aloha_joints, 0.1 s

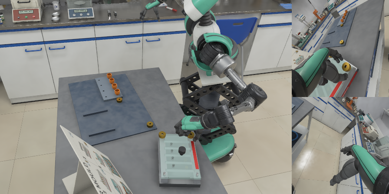R joints 15 79 39 137 86 -99 40, 390 -308 207, 0 0 -100, 100 0 0, 96, tips 15 -12 123, 21 106 124, 4 106 125, -13 107 122, -28 104 102. L joints 131 132 -91 90 111 -94 -65, 222 627 74, 7 -5 -100, -87 48 -9, 46, tips 17 -13 125, 24 -75 125, 7 -74 125, -10 -40 66, -21 -39 60. Torso joints 162. Base. Camera 398 1368 844, 0 -79 -61, -100 -2 3
[2.292, 2.303, -1.588, 1.568, 1.939, -1.649, -1.133, 0.48, 0.017, -0.013, 0.125, 0.024, -0.075, 0.125, 0.007, -0.074, 0.125, -0.010, -0.040, 0.066, -0.021, -0.039, 0.060, 0.268, 1.381, 0.673, 2.395, 1.503, -1.720, 0.706, 1.00, 0.015, -0.012, 0.123, 0.021, 0.106, 0.124, 0.004, 0.106, 0.125, -0.013, 0.107, 0.122, -0.028, 0.104, 0.102, 0.162, 0.000, 0.000, 0.000]

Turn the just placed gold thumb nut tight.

[2.272, 2.300, -1.574, 1.565, 1.931, -1.684, -1.183, 0.40, 0.012, -0.021, 0.124, 0.024, -0.075, 0.125, 0.007, -0.074, 0.125, -0.010, -0.040, 0.065, -0.021, -0.039, 0.060, 0.268, 1.382, 0.672, 2.395, 1.502, -1.720, 0.705, 1.00, 0.015, -0.012, 0.123, 0.021, 0.106, 0.124, 0.004, 0.106, 0.125, -0.013, 0.107, 0.122, -0.028, 0.104, 0.102, 0.162, 0.000, 0.000, 0.000]
